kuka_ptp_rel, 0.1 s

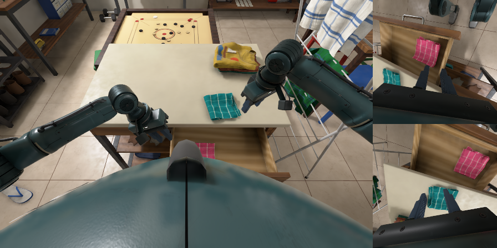R joints 48 42 -51 104 56 -96 16, 482 -218 914, 16 1 -99, -51 86 -7, 42. L joints 39 36 -59 105 65 -76 55, 401 75 841, -1 -41 -91, 0 91 -41, 28. Torso joints 435. Base. Head 0 55. Camera 101 0 1352, 57 0 -82, 0 -100 0

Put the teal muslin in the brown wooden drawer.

R: PTP_REL {A1 1.01, A2 -3.39, A3 -0.94, A4 -3.75, A5 -1.32, A6 -0.52, A7 1.83}
L: PTP_REL {A1 -0.35, A2 1.46, A3 0.81, A4 0.80, A5 1.15, A6 0.19, A7 -0.76}
